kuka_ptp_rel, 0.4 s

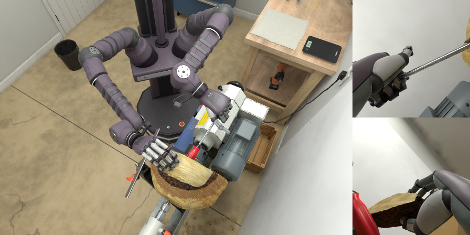R joints 26 49 43 77 -71 -40 15, 867 -127 1309, 78 58 -24, 16 19 97, 26, tips 13 20 139, 23 63 141, 4 60 141, -13 55 136, -28 57 121. L joints -7 43 34 81 -109 85 89, 758 105 1270, 34 44 -83, -76 -40 -52, 0, tips 59 -114 86, 22 -40 57, 5 -38 54, -12 -35 47, -29 -39 49. Torso joints 574. Camera 1102 -147 2053, -47 9 -88, 24 97 -3

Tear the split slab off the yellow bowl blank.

R: PTP_REL {A1 -0.04, A2 0.02, A3 -0.01, A4 -0.10, A5 -0.06, A6 0.04, A7 0.09}
R: GRIP(11.6)
R: SET_index({index_x -0.3, index_y -0.8, index_z -0.9})
